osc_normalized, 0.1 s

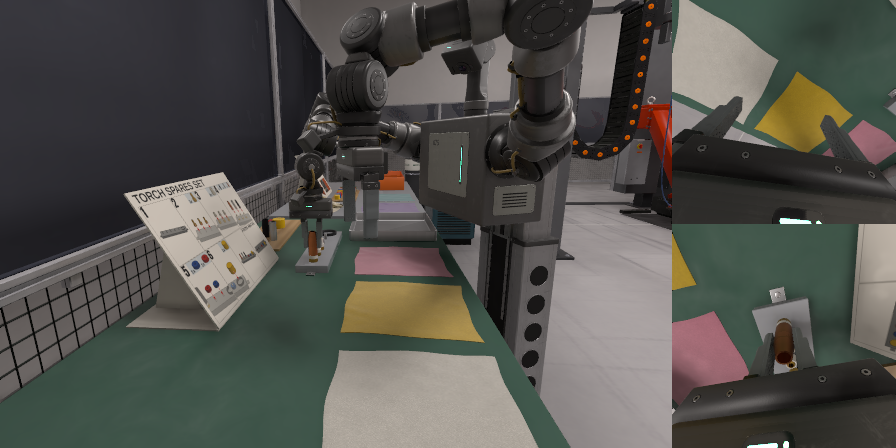R 525 -3 75, 0 1 -100, 95 -32 0, 25. L 504 384 216, 0 0 -100, 0 -100 0, 110. Base. Camera 667 945 349, -21 -95 -23, -97 22 -3

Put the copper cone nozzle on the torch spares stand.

[0.002, 0.001, -0.003, 0.000, 0.000, 0.000, 0.28, 0.000, 0.000, 0.000, 0.000, 0.000, 0.000, -1.00, 0.000, 0.000, 0.000]
